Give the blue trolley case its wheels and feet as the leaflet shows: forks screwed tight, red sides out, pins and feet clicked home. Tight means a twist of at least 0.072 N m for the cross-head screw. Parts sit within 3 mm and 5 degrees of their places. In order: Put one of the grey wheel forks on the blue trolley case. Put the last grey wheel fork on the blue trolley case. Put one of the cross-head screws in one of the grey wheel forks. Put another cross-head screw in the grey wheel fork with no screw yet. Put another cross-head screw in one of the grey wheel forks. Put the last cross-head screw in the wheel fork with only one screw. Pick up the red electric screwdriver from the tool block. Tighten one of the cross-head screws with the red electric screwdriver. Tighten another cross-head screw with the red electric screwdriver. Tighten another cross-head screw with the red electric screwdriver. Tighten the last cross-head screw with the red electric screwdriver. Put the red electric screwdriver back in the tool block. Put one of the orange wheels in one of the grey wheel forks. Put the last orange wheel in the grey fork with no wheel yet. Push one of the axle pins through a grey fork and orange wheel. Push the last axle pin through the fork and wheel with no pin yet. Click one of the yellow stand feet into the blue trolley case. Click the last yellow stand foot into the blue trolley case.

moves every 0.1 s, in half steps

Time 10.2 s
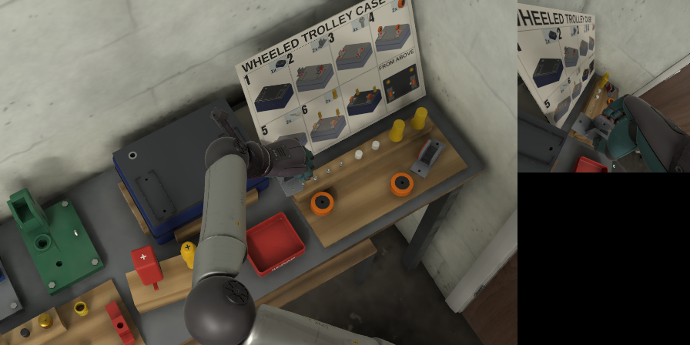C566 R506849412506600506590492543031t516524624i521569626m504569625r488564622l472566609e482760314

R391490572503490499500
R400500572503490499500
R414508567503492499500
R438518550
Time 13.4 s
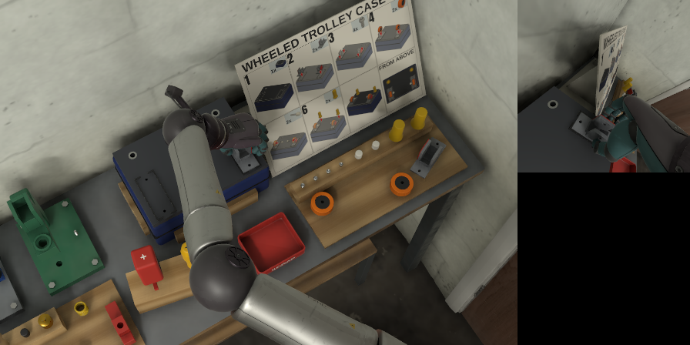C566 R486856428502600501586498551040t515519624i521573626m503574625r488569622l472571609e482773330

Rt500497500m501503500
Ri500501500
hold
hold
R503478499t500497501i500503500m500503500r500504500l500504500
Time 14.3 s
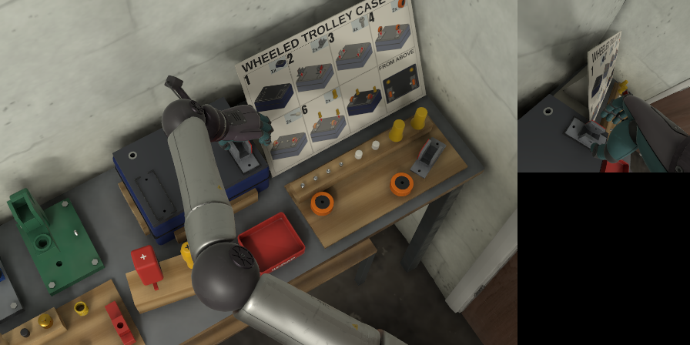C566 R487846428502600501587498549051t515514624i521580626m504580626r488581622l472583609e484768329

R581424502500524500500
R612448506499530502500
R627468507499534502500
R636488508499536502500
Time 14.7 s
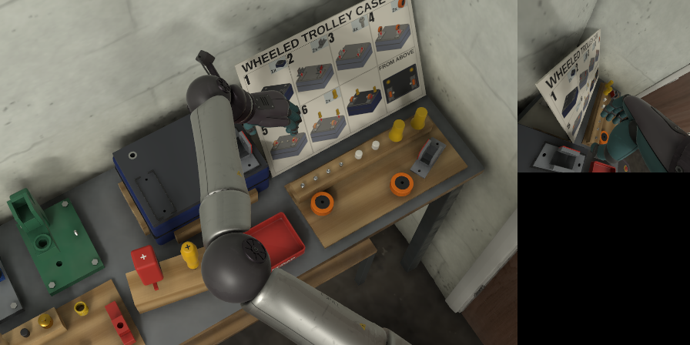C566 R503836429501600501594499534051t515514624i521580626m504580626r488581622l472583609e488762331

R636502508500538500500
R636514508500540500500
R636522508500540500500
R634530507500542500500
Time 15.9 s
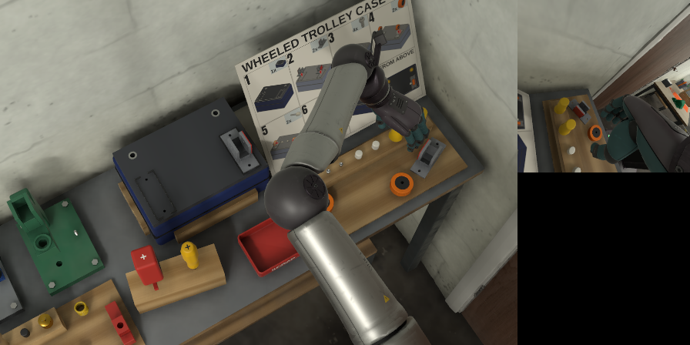C566 R570854433501600500593499462051t515514624i521580626m504580626r488581622l472583609e512775363

R610576505502532501500
R597582504502528501500
R579582503502526501500
R550572501500518500500
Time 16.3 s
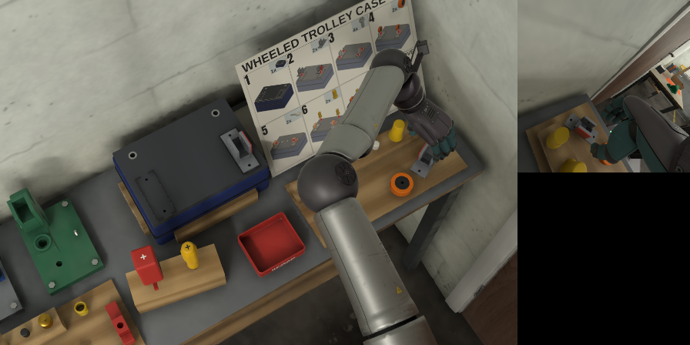C566 R587868434500600500584500446051t515514624i521580626m504580626r488581622l472583609e525786372

R528554500500512500500
R512530500
hold
hold
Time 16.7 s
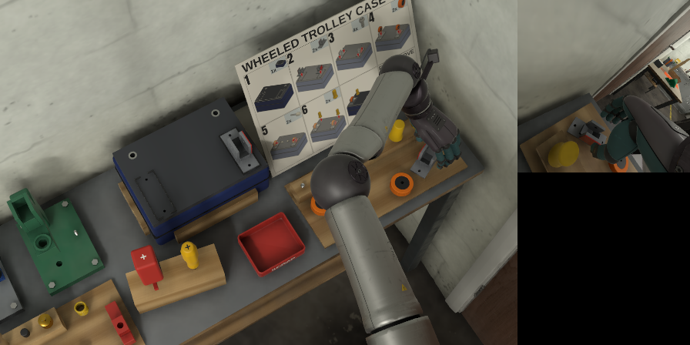C566 R591875435500600500581500442051t515514624i521580626m504580626r488581622l472583609e529791375

hold
R499512497
R498526499
R498536499
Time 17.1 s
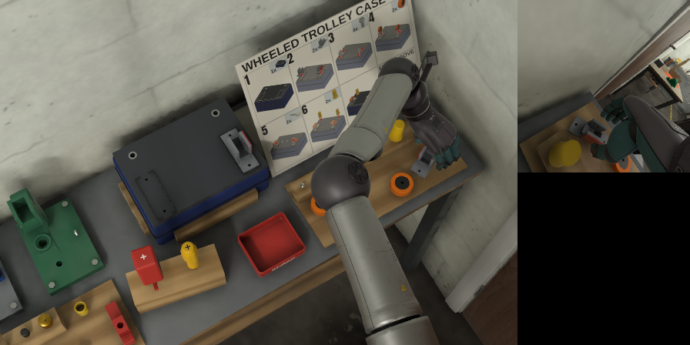C566 R591878435500600500581500442051t515514624i521580626m504580626r488581622l472583609e529792375

R500536500
R501532498
R500526496
hold
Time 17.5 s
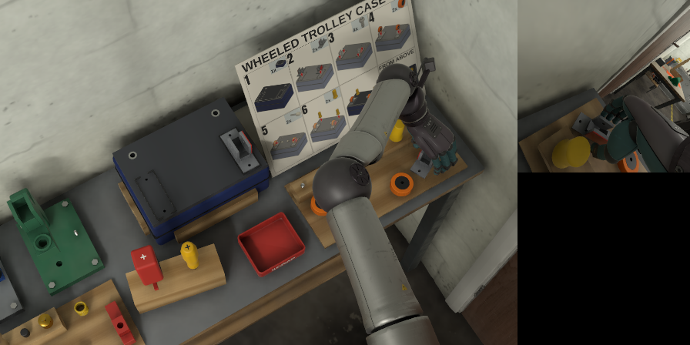C566 R590884435500600500581500442051t515514624i521580626m504580626r488581622l472583609e530796375

R501506498
hold
hold
R501498498
Rt500506500i500495500m500495500r500495500l500495500
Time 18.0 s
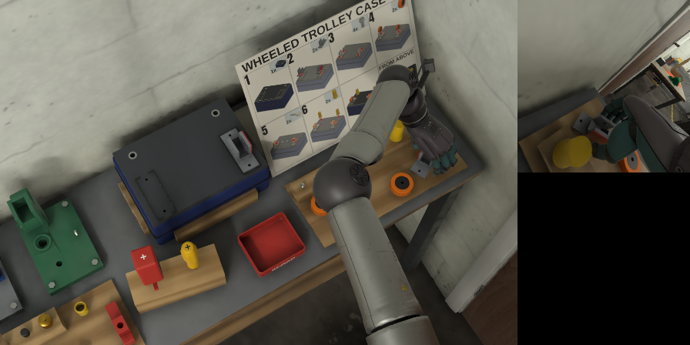C566 R590884435500600500581500442051t515514624i521580626m504580626r488581622l472583609e531797375

hold
Ri500495500m500495500r500495500l500495500
Rt500504500i500494500m500494500r500495500l500495500
Rt500504500i500494500m500495500r500495500l500495500
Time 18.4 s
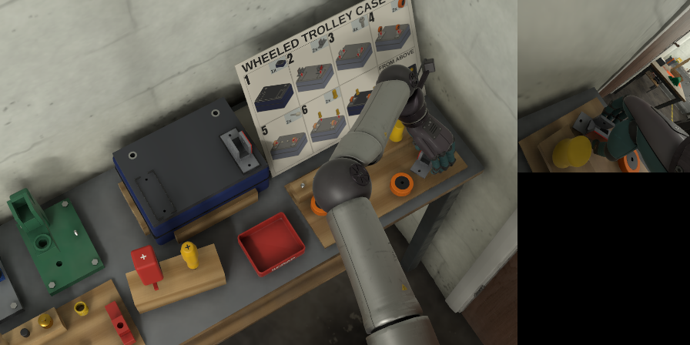C566 R590884435500600500581500442038t515520624i521573626m504573626r488574622l472576609e530797375

Ri500494500m500494500r500495500l500495500
Rt500504500i500494500m500494500r500495500l500495500
Rt500499500i500499500m500494500r500495500l500495500
Rt500505499i500497499m500499499r500493500l500494500
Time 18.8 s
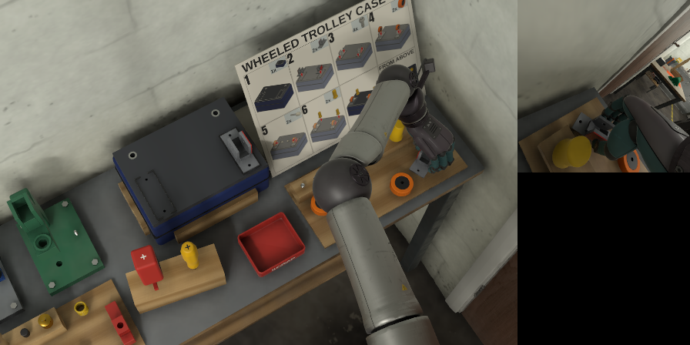C566 R590884435500600500581500442034t515520625i521569626m504568626r488568622l472570609e530797375

Rt501514497i500493498m500499498r500495500
Rt502523494i500489497m500497498
Rt502522494i500489497m500495498
Ri500487497m500493499r500499500l500498500
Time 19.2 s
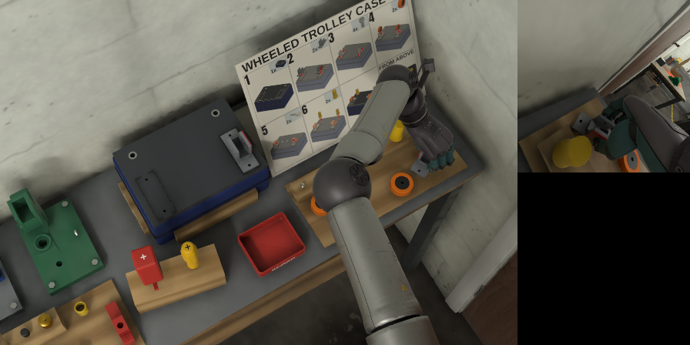C566 R590884435500600500581500442031t515524624i521569626m504570625r488564622l472566609e530797375

Rm500493498
hold
Ri499486496
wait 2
R499478497
R492456493
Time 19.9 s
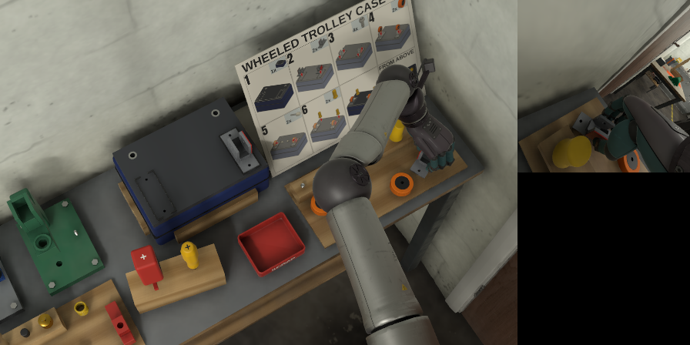C566 R590884435500600500581500442031t515524624i521569626m504570625r488563622l472565609e530796375

R470432483e461454483
R446420470e437442469
R421420458
R406426451
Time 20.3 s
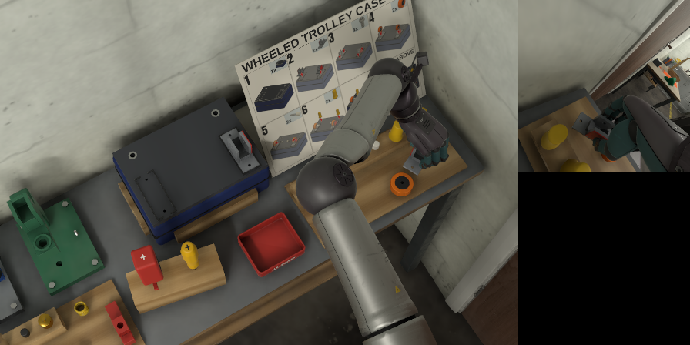C566 R583871431500600500581500442031t515524624i521569626m504570625r488563622l472565609e521787371

R393436449
R388442451
R384448453499496502500
R383454455499490502500
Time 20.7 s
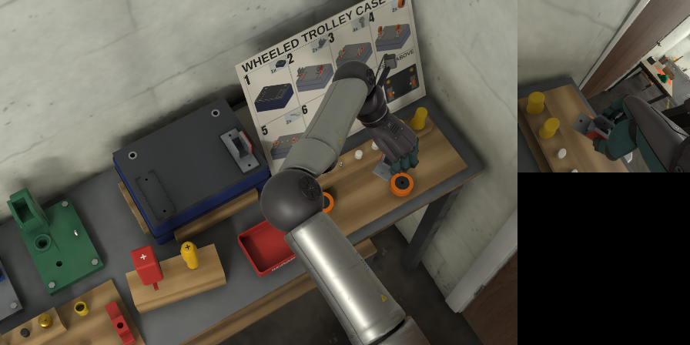C566 R563861422500600500582500442031t515524624i521569626m504569625r488563622l472565609e507776360

R382458457501484503500
R378460459502476501500e433462419
R377462461502472501500e436466414
R376464463502468501500e442470415
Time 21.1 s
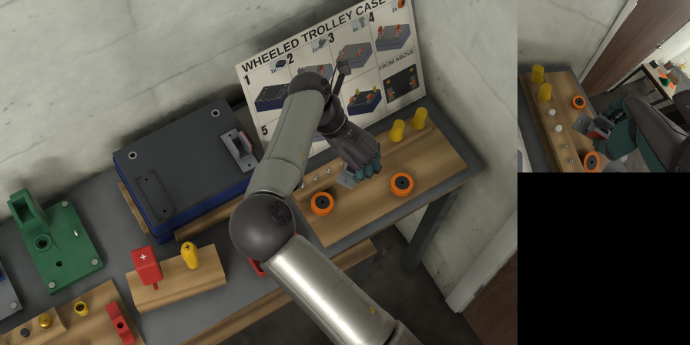C566 R542854416499600501588501453031t515524624i521569626m504569625r488563622l472565609e495769346

R377468465501466503500e452470418
R376470467503462504500e458472419
R373472470503460504500
R372474471503460504500
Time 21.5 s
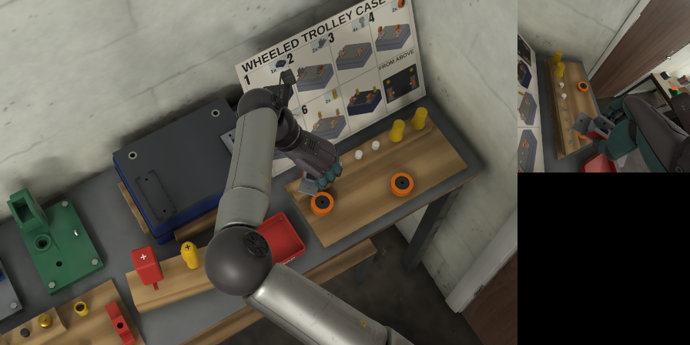C566 R520849410498600502596503473031t515524624i521569626m504569625r488563622l472565609e487763331

R372476474501460503500
R373478477500458504500
R372482478502458505500
R368484481502458505500
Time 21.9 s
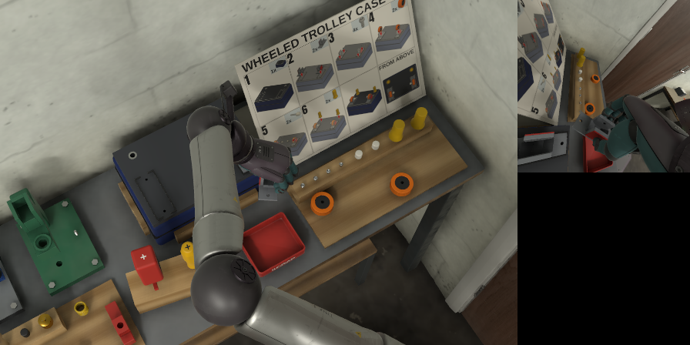C566 R498845406495600502600505498031t515524624i521569626m504569625r488563622l472565609e484761321

R368486481503460504500
R368488485503460504500
R369492488503462504500
R368498490500462504500
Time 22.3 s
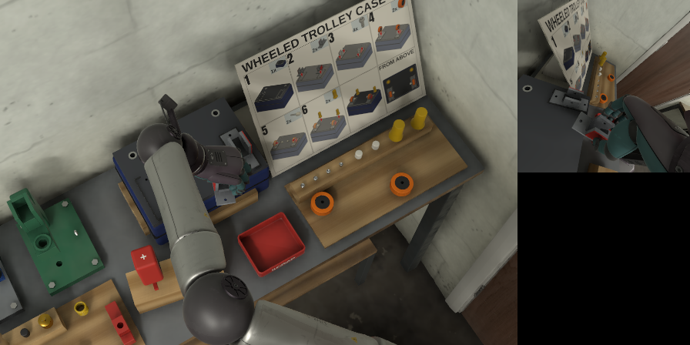C566 R474843404493600502597507522031t515524624i521569626m504569625r488563622l472565609e481762315

R369504493500464504500e482540499
R372512495500466504500
R382522498500470504500
R397532499500476504500
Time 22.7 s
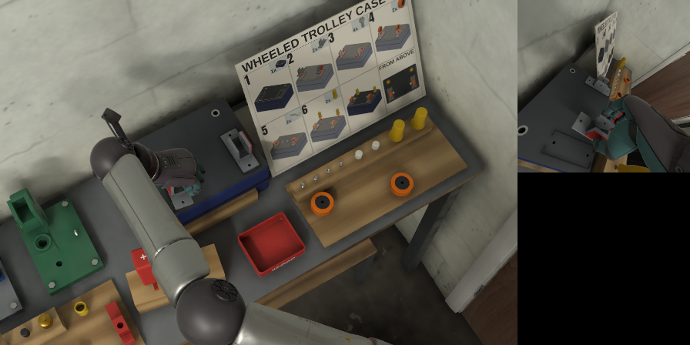C566 R451845403491600500591509541031t515524624i521569626m504569625r488563622l472565609e478769316

R428538501501482503500
R459536500
R485524498501494503500
R497510498
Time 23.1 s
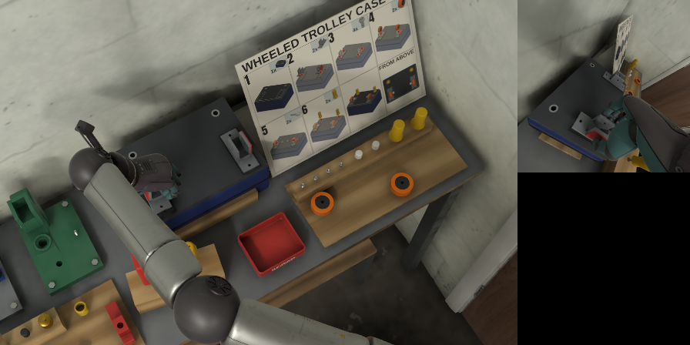C566 R441852403490599499587509548031t515524624i521569626m504569625r488563622l472565609e477777319

hold
hold
hold
R504504497501500498500
R505510498502500497500
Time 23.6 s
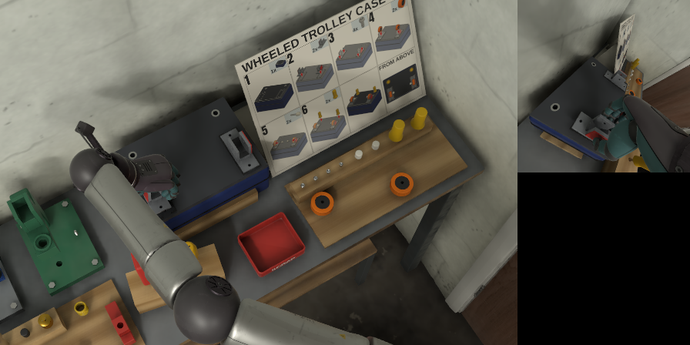C566 R441852403489599499587510549031t515524624i521569626m504569625r488563622l472565609e477777319

R505514498
R504514497502500497500
R509510496t501520495m501493497
R513504493
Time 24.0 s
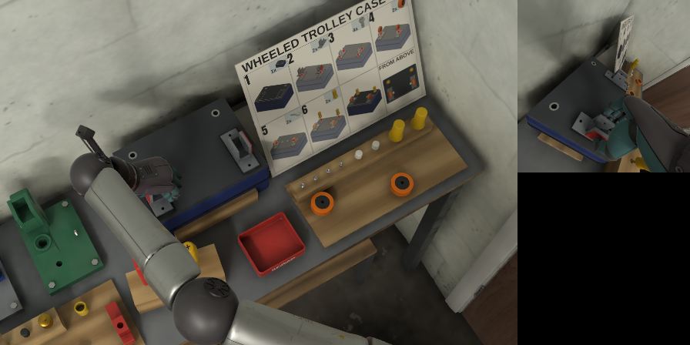C566 R442855403492600500587507549031t515523624i521569626m504569625r488563622l472565609e476778319

R512502495500500496500
R506502494501500489500
R499506497502500485500
R499506497503500483500
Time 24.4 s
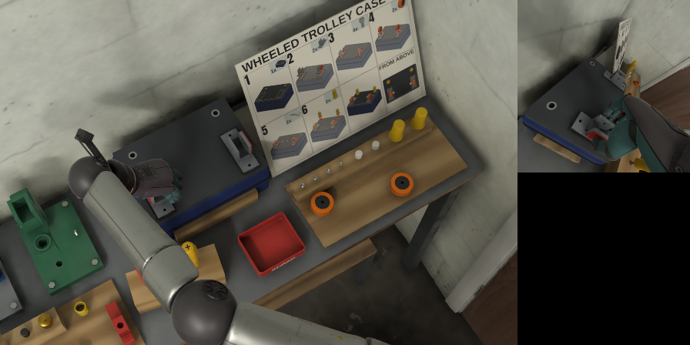C566 R442855403496600501587503549031t516523624i521568625m505569625r488563622l472565609e475780319

R499506497
R501504498501500494500
R500502500
R500500500
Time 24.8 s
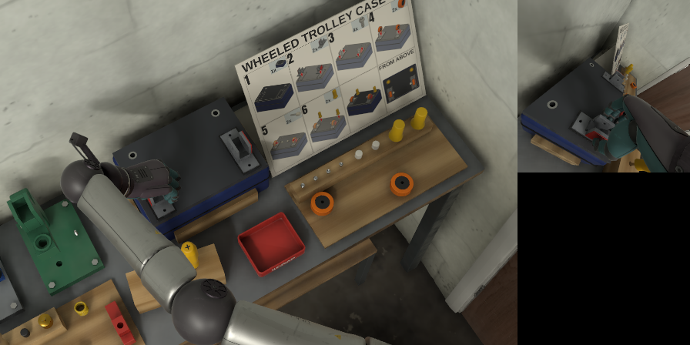C566 R442856403501600501587498549031t515523624i521568625m505569625r488563622l472565609e475784320

R500500500
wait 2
R501500498t501516497i500490498m500495499
Rt500505499i500497499m500498499
Rt500499500i500501500m500501500r500501500l500501500
